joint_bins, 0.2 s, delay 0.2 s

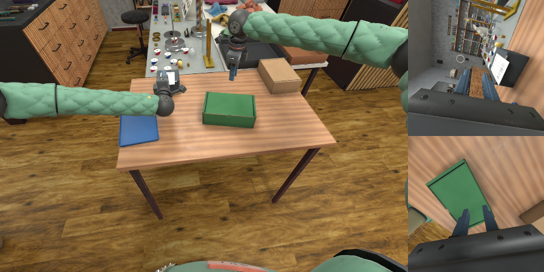R joints 88 39 -93 91 88 -85 -12, 864 -192 192, 0 0 -100, 89 -45 0, 30. L joints 80 35 -110 100 -22 -73 25, 939 115 154, 100 3 0, 0 0 -100, 28. Torso joints 712. Head -5 50. Camera 143 -7 666, 63 -5 -77, -8 -100 0

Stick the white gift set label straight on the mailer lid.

128 128 128 128 128 128 128 69 123 125 126 121 123 129 133 66 129 128 128
